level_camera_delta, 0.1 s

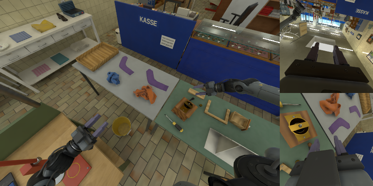R 455 628 412, -62 72 31, -39 -62 68, 50. L -183 446 122, 65 -9 76, -76 0 65, 48. Base. Camera 877, 0 85 53, 100 0 0

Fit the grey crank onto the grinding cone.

R521528521499498519484 L500500500 B500500500
